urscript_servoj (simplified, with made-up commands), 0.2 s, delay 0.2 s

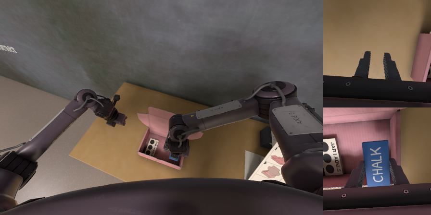R joints 71 25 -115 111 -67 -37 17, 326 -90 112, 15 -6 -99, -38 -92 0, 45. L joints 32 39 -42 90 -76 -43 -90, 495 200 141, 19 -8 -98, -39 -92 0, 24. Torso joints 923. Base. Camera 128 -3 803, 57 -4 -82, -7 -100 0
right: servoj([1.2418, 0.4435, -2.0085, 1.9311, -1.1698, -0.6420, 0.2940])
right: rq_move(151)
left: servoj([0.5540, 0.6826, -0.7417, 1.5779, -1.3312, -0.7457, -1.5708])
left: rq_move(198)
set_torso([0.923])
set_base([0.000, 0.000, 0.0000])

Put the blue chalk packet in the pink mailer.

right: servoj([1.2244, 0.4292, -2.0461, 1.8770, -1.0991, -0.6475, 0.2431])
right: rq_move(156)
set_base([0.000, 0.000, -0.0001])
